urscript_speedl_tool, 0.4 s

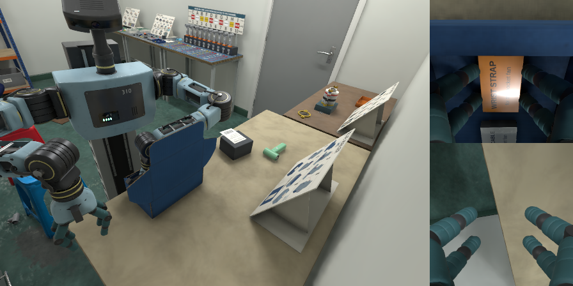R -277 514 311, 7 99 -8, 79 0 62, 49, tips 19 -33 131, 19 32 131, -19 33 131, -19 -32 131. L -181 641 560, 0 100 0, -74 0 67, 42, tips 19 28 131, 19 -30 131, -19 -30 131, -19 28 131. Base. Camera 1460, 4 58 81, 100 -7 0

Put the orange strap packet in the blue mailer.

speedl(in_tool([0.000, 0.000, 0.000, 0.00, 0.00, 0.00]), a=5) # right
rq_move(143) # right
set_thumb([0.000, 0.000, 0.000]) # right
set_index([0.000, 0.000, 0.000]) # right
set_middle([0.000, 0.000, 0.000]) # right
set_ring([0.000, 0.000, 0.000]) # right
speedl(in_tool([-0.001, -0.001, -0.179, 0.00, 0.00, 0.00]), a=5) # left
rq_move(121) # left
set_thumb([0.000, 0.023, 0.000]) # left
set_index([0.000, -0.021, 0.000]) # left
set_middle([0.000, -0.021, 0.000]) # left
set_ring([0.000, 0.023, 0.000]) # left
set_base([0.000, 0.000, 0.000])
